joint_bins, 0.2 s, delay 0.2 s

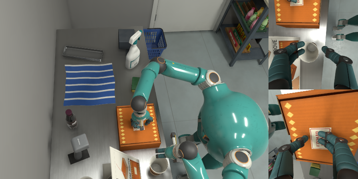R joints 130 45 -73 80 114 -104 68, 499 -39 94, -16 1 -99, 99 -1 -16, 26, tips 0 -23 145, 12 21 147, -12 21 147. L joints 124 81 -52 117 -62 95 -109, 422 153 169, 14 -26 -95, -99 1 -15, 46, tips 0 32 145, 12 -31 146, -12 -31 146. Torso joints 368. Base. Camera 698 478 1307, -13 -51 -85, -99 13 7

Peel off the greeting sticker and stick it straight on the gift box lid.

133 132 123 137 135 132 133 55 128 128 128 128 128 128 128 128 128 129 128 128 128 128 128 128 94 128 128 128 128 128 128 128 128 128 127 128 128 128
